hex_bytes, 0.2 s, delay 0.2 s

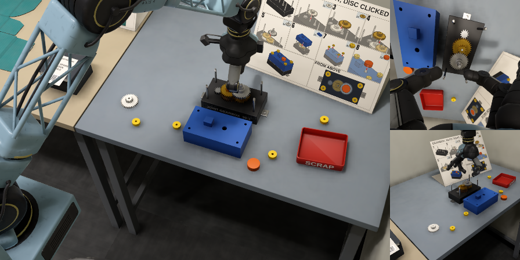R 50 1151 1024, 0 100 -1, 25 1 97, 41, tips 0 -37 161, 30 124 157, 0 27 160, -30 121 160. Base. Camera 1291, -5 80 59, 100 6 0

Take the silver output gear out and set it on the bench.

7ED8237FF80F810875C358007B481E800800800800800800800800800800800800
